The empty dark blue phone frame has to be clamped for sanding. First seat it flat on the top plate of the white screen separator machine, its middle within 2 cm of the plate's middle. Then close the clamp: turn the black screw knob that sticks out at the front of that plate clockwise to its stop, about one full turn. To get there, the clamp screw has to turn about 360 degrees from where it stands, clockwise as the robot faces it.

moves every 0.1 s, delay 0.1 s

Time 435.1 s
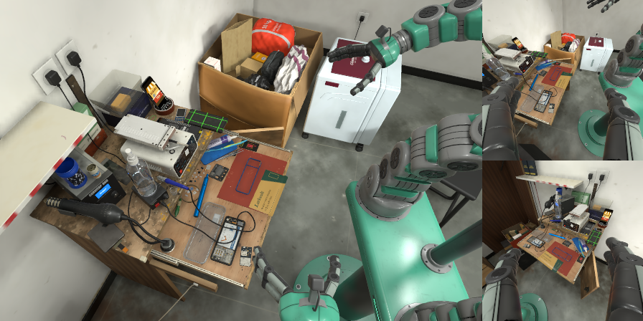C555 R573639423413545478474498597126t500425646i512574647m488574647e657588383 L526642292499549587600508497126t500575645i512426647m488426647e587600210

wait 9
R499501500
R497505500t500506500i500494500m500494500
R493510499501499499500t500512500i500489500m500489500
R486520498501497498500t500511500i500489500m500489500
R479529498502496498500t500509499i500490499m500490499
R472537499503495497500t500507500i500489500m500489500
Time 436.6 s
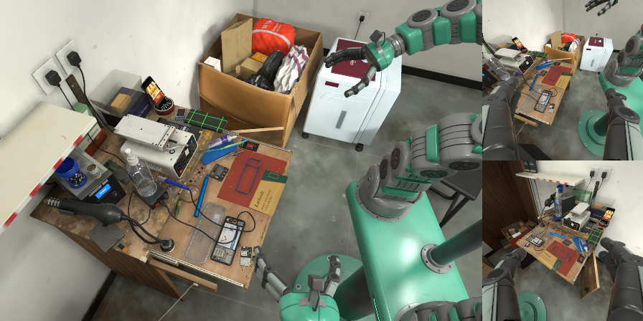C555 R569644423415546476472497596111t500435646i512564647m488564647e656589387 L526642292499549587600508497126t500575645i512426647m488426647e587600210

R468542499503493496500t500506500i500489500m500489500
R467544500504492495500t500506500i500488500m500488500
R466544501505492495500t500506499i500489498m500489498
R466543500505492495500t500507500i500489494m500489494
R465543500505492494500t500508500i500488488m500488488
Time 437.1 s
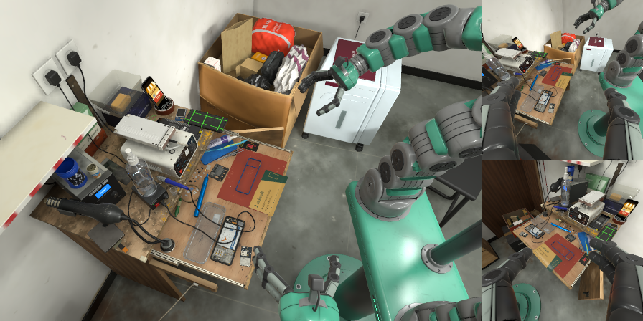C555 R553666423422553468459494591085t500445646i512547646m488547646e647596408 L526642292499549587600508497126t500575645i512426647m488426647e587600210

R465543501506491494500t500509499i500487486m500487486
R465542501506490494500t500509495i500489490m500489490
R465542501506490494500t500509492i500490495m500490495
R465543500506490493500t500509488i500491498m500491498
R465543500507489493500t500512488i500489499m500489499
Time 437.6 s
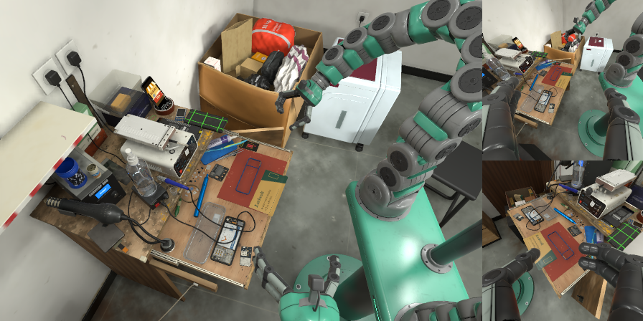C555 R535689423435564459441492580053t500459641i512529631m488529631e624603432 L526642292499549587600508497126t500575645i512426647m488426647e587600210

R466543499507488493500t500510492i500494500m500494500
R468542497507488493500t500508496i500495500m500495500e434513512
R469543497508488493500t500506499i500497500m500497500e432514506
R471542494508487493500t500505500
R474541492508486492500t500507500
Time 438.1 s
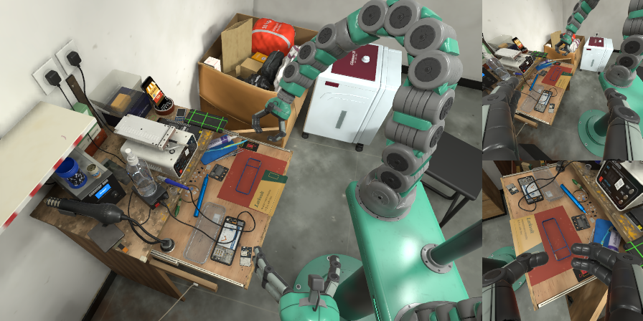C555 R517712422455576454423493564028t500473629i512519631m488519631e589611442 L526642292499549587600508497126t500575645i512426647m488426647e587600210

R476538491508486492500t500506500
R481537488508486492500t500505500
R486530488507488494500t500500499i500498499m500498499
R490524489505491495500t500502498i500496499m500496499
R494516491504494497500t500500499i500499500m500499500
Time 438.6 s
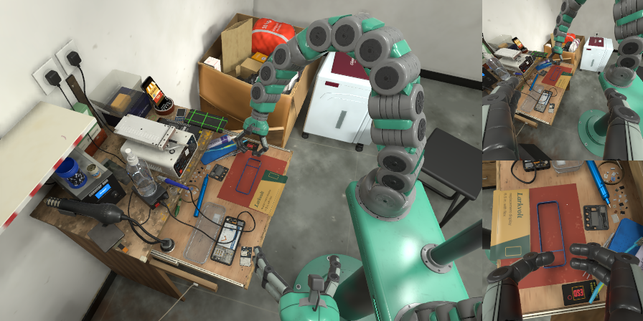C555 R507732417478587455409498541020t500480629i512517630m488517630e557620438 L526642292499549587600508497126t500575645i512426647m488426647e587600210

R497509494503496498500t500503499i500499499m500499499
R499504497t500501502i500502501m500502501
hold
Rt500500501
hold
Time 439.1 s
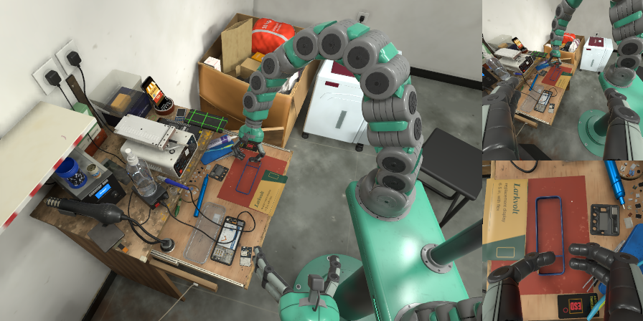C555 R505737414484589458406500535018t500482630i512517631m488517631e549622434 L526642292499549587600508497126t500575645i512426647m488426647e587600210

hold
R500502498503500498500
R499504495507500497500
R499507492511500495500
R498510491514500494500
R498512492516500494500
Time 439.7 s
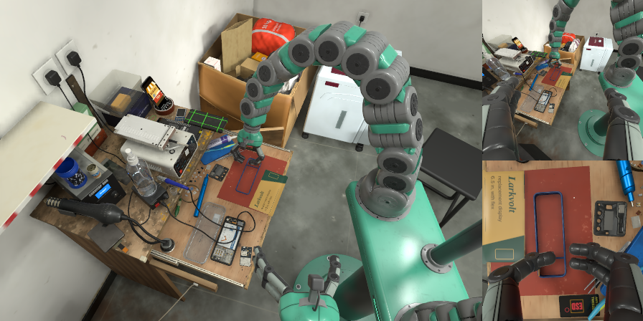C555 R505740412489594468406501535018t500482630i512517631m488517631e545620426 L526642292499549587600508497126t500575645i512426647m488426647e587600211

R498512494516500494500
R498511496513500495500
R498510497510500497500
R499508498506500498500
R500506499t500503500i500497500m500497500
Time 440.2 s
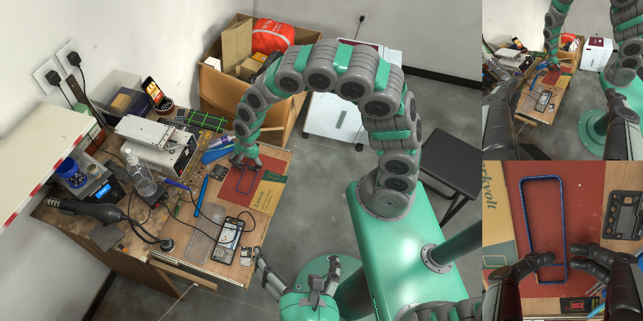C555 R504746410498600491406501535018t500482630i512517631m488517631e533621403 L526642292499549587600508497126t500575645i512426647m488426647e587600211

R500504500t500506500i500495500m500495500
R500503500i500495500m500495500
R500502500t500504500i500495500m500495500
Rt500503500i500495500m500495500
Rt500503500i500495500m500495500
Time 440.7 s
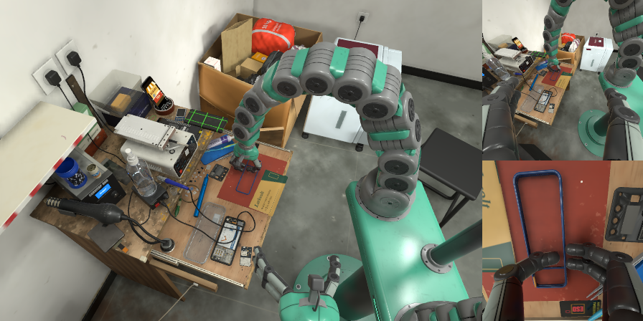C555 R504748410499600491406502535006t500488630i512511631m488511631e532623401 L526642292499549587600508497126t500575645i512426647m488426647e587600210

Rt500504500i500495500m500495500
Rt500504500i500495500m500495500
Rt500500499i500499499m500499499
Rt500502498i500498498m500497498
Rt500502497
Rt500504498i500497499m500496498
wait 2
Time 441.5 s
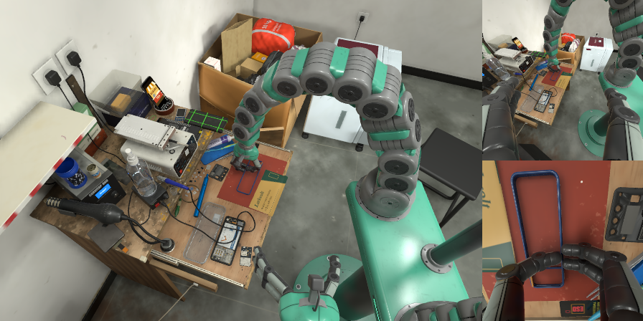C555 R504748410498600491406502535000t500491629i512506631m488506631e532623401 L526642292499549587600508497126t500575645i512426647m488426647e587600210

R500497500t500504498i500496498
R500493500t500505498m500496498
R500489500499500500500
R500485500498501500500t500506496i500495497
R499481501496502502500m500495497
R498479502494503503500t500507495i500494497m500494497
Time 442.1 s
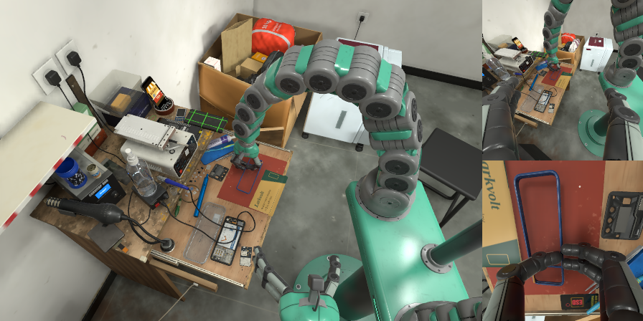C555 R504743410498599490407502535000t500491630i512506631m488506631e534619401 L526642292499549587600508497126t500575645i512426647m488426647e587600210

R498480502492503503500
R498482501492503503500t500508494
R499485501493503502500
R499490501494502502500t500509494i500493496m500493496
R499495500
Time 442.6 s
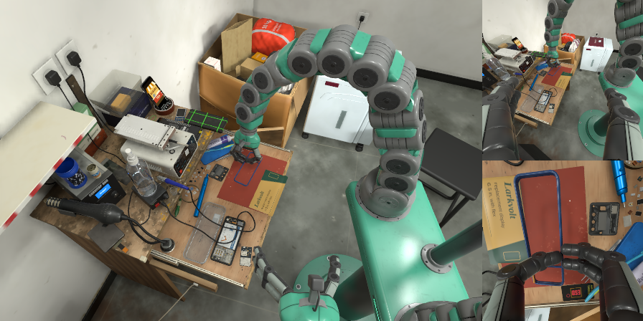C555 R503733410492597479409501540000t500491630i512506631m488506631e542613410 L526642292499549587600508497126t500575645i512426647m488426647e587600210

R499499500499501500500t500510493i500492495m500492496
R500500500
Rt500512492i500491495m500491495
hold
hold
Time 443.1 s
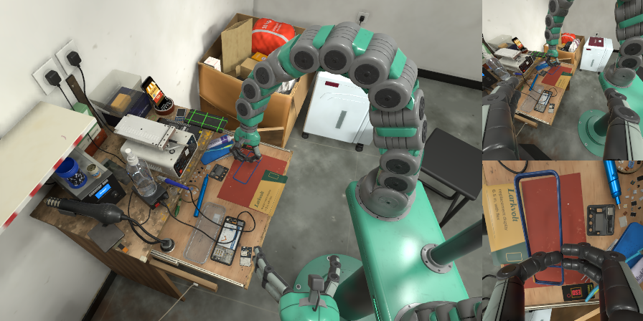C555 R503731410491597476409502542000t500491630i512506631m488506631e543613412 L526642292499549587600508497126t500575645i512426647m488426647e587600210

R500497500499501500500t500513490i500490493m500490494
R499492500499502501500
R498484501498505501500
R497477501497507501500t500514489i500489493m500489493
R494469502495509502500
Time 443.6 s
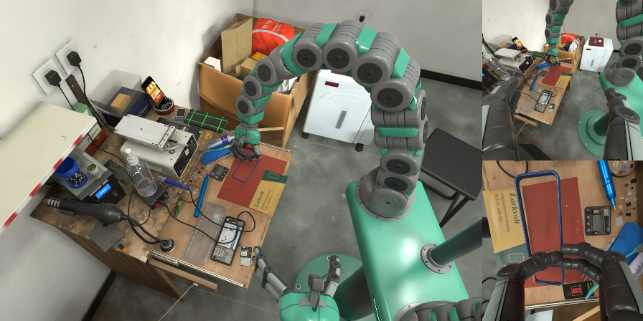C555 R502728411489596475411502545000t500491630i512506631m488506631e545610412 L526642292499549587600508497126t500575645i512426647m488426647e587600210

R491464502495512503500t500515488i500488492m500488492
R488463503495514504500e516482497
R486465503494514504500t500516487i500487492
R484466504495514503500
R481467504496514503500
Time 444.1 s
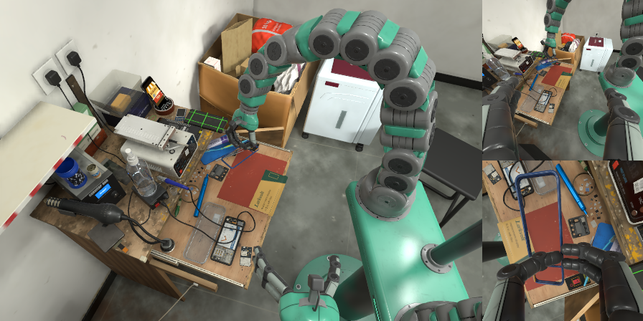C555 R497710412477593470423502564000t500491630i512506631m488506631e554601412 L526642292499549587600508497126t500575645i512426647m488426647e587600210

R478471505496515504500
R477474505496515504500
R474476505497515503500
R472478505498515503500
R470482505499516503500
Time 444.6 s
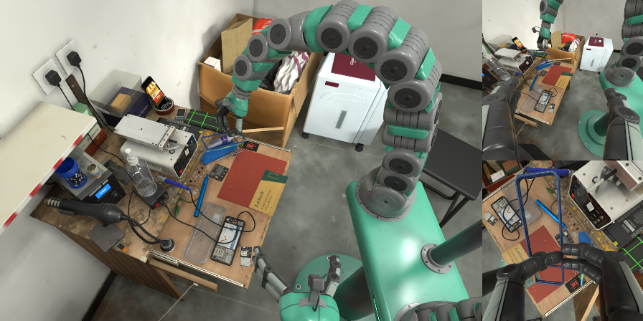C555 R485694414465589472443503582000t500491630i512506631m488506631e555596409 L526642292499549587600508497126t500575645i512426647m488426647e587600210

R469485506499516502500
R466487507500516501500
R464489507501516500500
R464492507501516499500
R464496507500516498500
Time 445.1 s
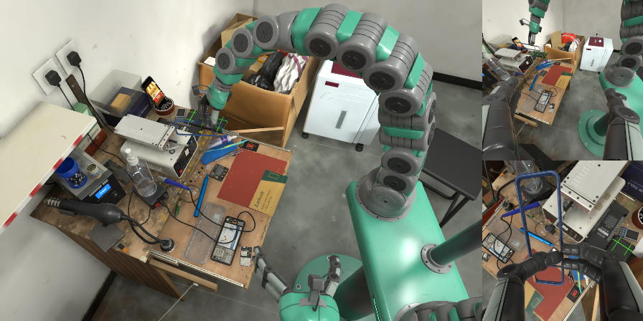C555 R467686418457589483469503595000t500491630i512506631m488506631e547596402 L526642292499549587600508497126t500575645i512426647m488426647e587600211

R463499506500516498500
R463501507501515497500
R464503507501515496500
R464506506500515496500
R466507506500514496500
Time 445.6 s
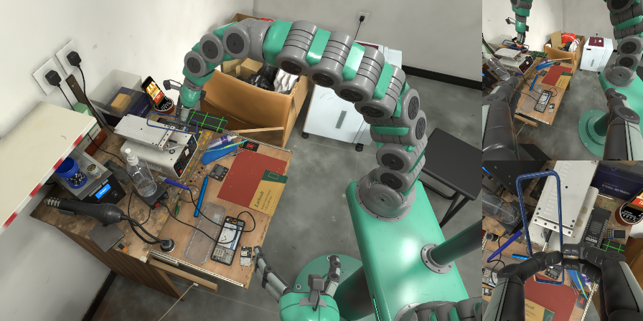C555 R448685422461592496497503600000t500491630i512506631m488506631e531604400 L526642292499549587600508497126t500575645i512426647m488426647e587600210

R467509507499513496500e469527518
R469509506499512496500t500512491m500492496e468525517
R472510506499511496500i500492496m500492497e467527513
R475510506499510497500e470530510 L500500500
R479510505499509497500t500509494i500494497m500494498
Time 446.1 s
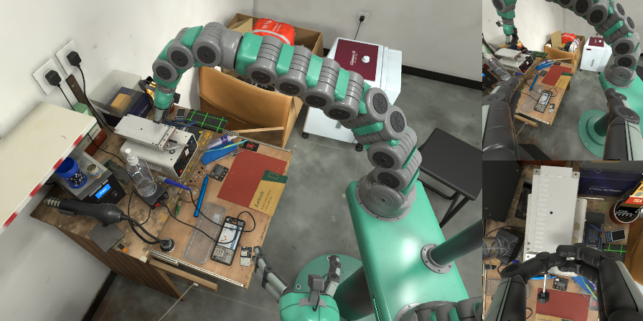C555 R431689424470595503521503598000t500496627i512500627m488500627e514619408 L526642292499549587600508497126t500575645i512426647m488426647e587600210

R485508505500507498500t500507496i500496499m500496499
R490506503500504499500t500507496i500497499m500497499 L500500500
R494503502500502499500t500505497i500499500m500499500
Rt500502499i500501501m500502501
Rt500500499i500502501m500503501
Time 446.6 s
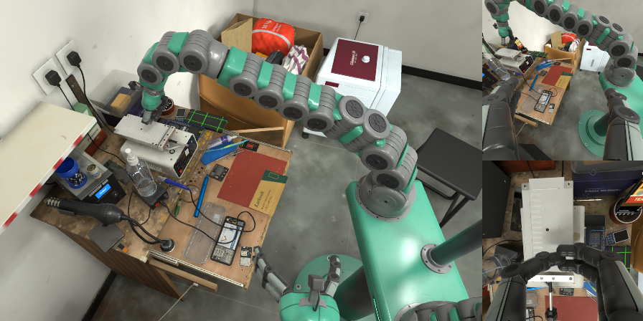C555 R424692426474596505531503595000t500495629i512501629m488500628e503633411 L526642292499549587600508497126t500575645i512426647m488426647e587600210

Rt500499500i500503501m500503502
Rm500502501
Rt500500499
Ri500501500
Rt500501499
Ri500499500
R501500502t500500499i500501500
R504499506500500501500t500495500i500506501m500506501
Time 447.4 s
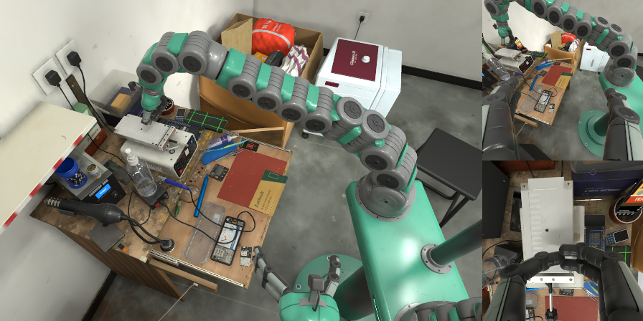C555 R424692426474596505532503595000t500494629i512504629m488503630e503634411 L526642292499549587600508497126t500575645i512426647m488426647e587600210

R509498513t500489501i500512501m500512501
R516496521501500501500t500489501i500512501m500513501
R522498526501500501500
R527498529502501502500
R530504529502501502500i500502500
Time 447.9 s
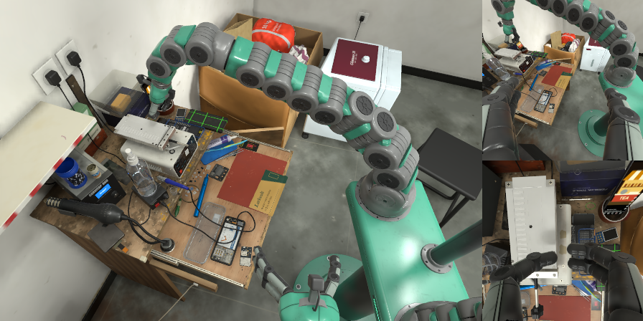C555 R430691435472596506532503595015t500483630i512515630m488516631e510625414 L526642292499549587600508497126t500575645i512426647m488426647e587600210

R533509528502500502500
R533515524502500502500
R532524519502501502500
R528530513502501502500
R521536508502501502500
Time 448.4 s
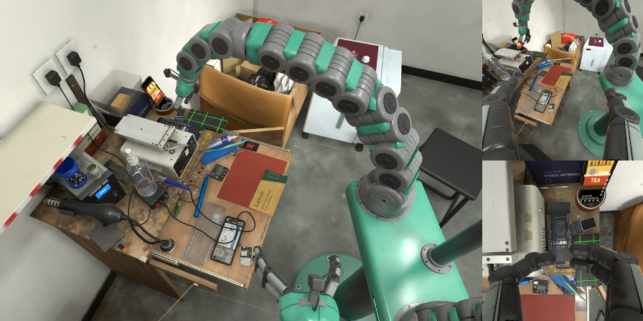C555 R447698449467594509532502595018t500482630i512517631m488517631e524614416 L526642292499549587600508497126t500575645i512426647m488426647e586600210

R514535503
R508531500502500501500
R503525499
R500516498501500501500
R500509499
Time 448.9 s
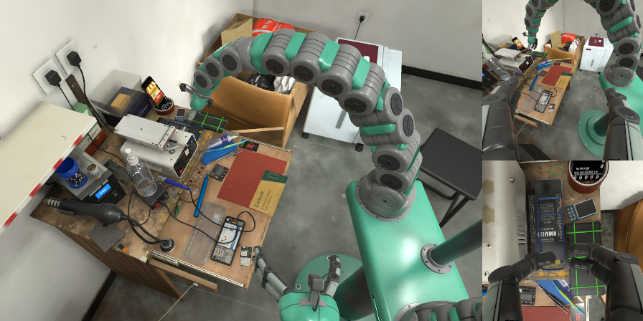C555 R454716451465593512533501594018t500482630i512517631m488517631e526618416 L526642292499549587600508497126t500575645i512426647m488426647e587600210

hold
hold
hold
R497503501499500497500
R494506501498500494500
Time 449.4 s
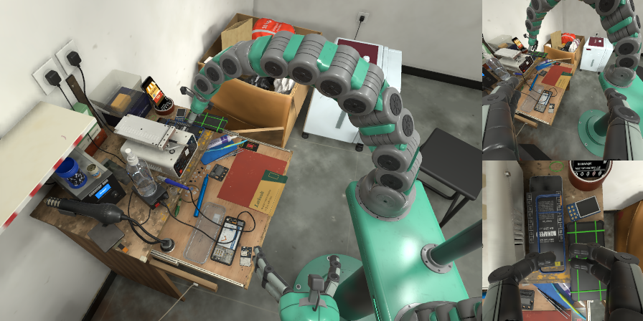C555 R453718450464593512533500594018t500482630i512517631m488517631e525619416 L526642292499549587600508497126t500575645i512426647m488426647e587600210

R492509502496500491500
R491512503495500488500
R492515503495500487500
R494515502495500488500
R496514502496500491500
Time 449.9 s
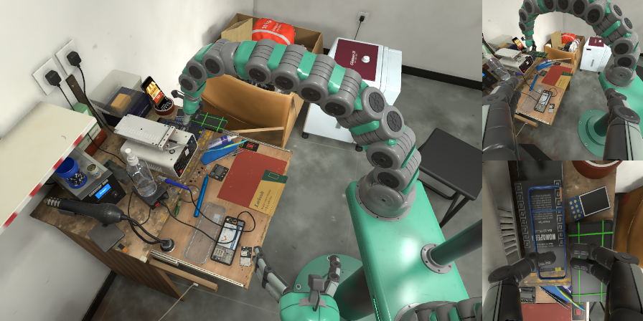C555 R450724451484599505533500594018t500482630i512517631m488517631e515630422 L526642292499549587600508497126t500575645i512426647m488426647e587600210

R497514502497500494500
R499510501
R500507500t500504500i500497500m500497500
R501504500t500506500i500495500m500495500
R500502500m500495500
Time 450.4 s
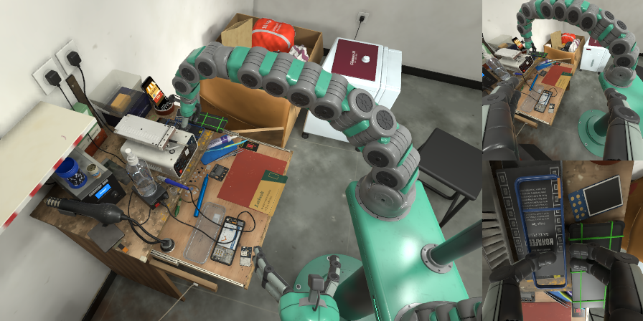C555 R449729452492600501533501594015t500484630i512516631m488516631e510639427 L526642292499549587600508497126t500575645i512426647m488426647e587600210

R499501500t500504500i500495500m500495500
R499501500t500503500i500495500m500495500
Rt500503500i500495500m500495500
R500500500t500504500i500495500m500495500
Rt500504500i500495500m500495500
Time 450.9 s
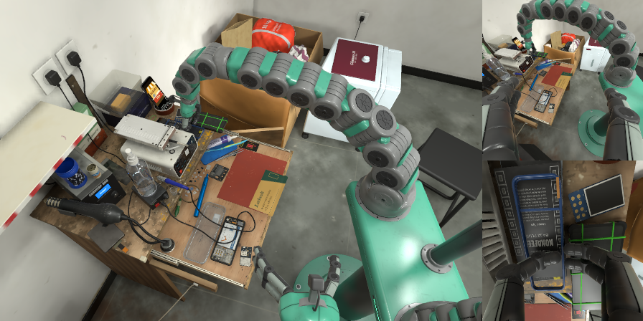C555 R449730452491600502533501594002t500490630i512509631m488509631e510639427 L526642292499549587600508497126t500575645i512426647m488426647e587600210

Rt500502498i500498499m500498499
Rt500507493i500494495m500494495
Rt500512489i500490492m500489492
Rt500513490i500489493m500489492
Rt500514491i500488493m500488493
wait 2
R500497500t500514490m500488492
R500494500
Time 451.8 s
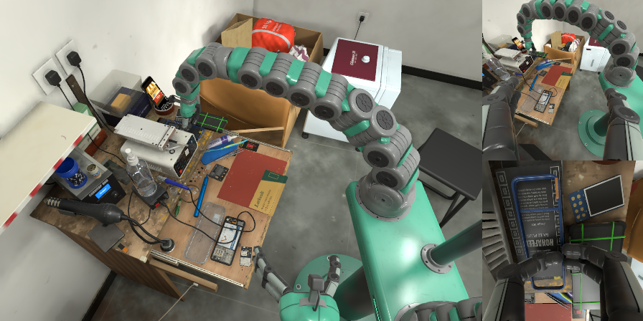C555 R449730452491600502533501594000t500492629i512507630m488507631e510639427 L526642292499549587600508497126t500575645i512426647m488426647e587600210

R500490500
R500487500500501501500
R500484500501501502500
R501482500502500504500
R501479499502500506500
